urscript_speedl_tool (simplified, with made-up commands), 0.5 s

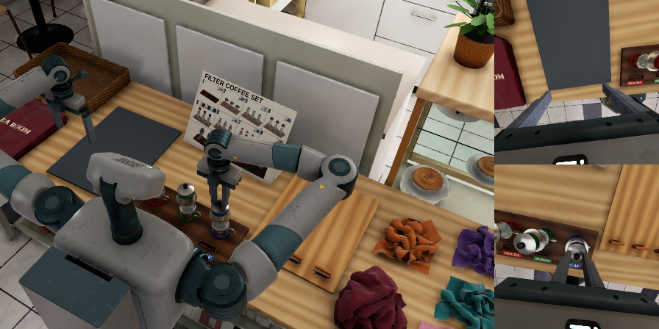R -46 1204 953, 0 100 0, 89 0 -46, 29. L -551 1146 1199, 0 100 0, 89 0 -46, 128. Base. Camera 1381, 3 73 68, 100 -3 0

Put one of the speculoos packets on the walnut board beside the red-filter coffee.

right: speedl(in_tool([0.010, 0.051, -0.063, 0.00, 0.00, 0.02]), a=5)
right: rq_move(198)
left: speedl(in_tool([0.000, 0.000, 0.000, 0.00, 0.00, 0.00]), a=5)
left: rq_move(0)
set_base([0.000, 0.000, 0.000])
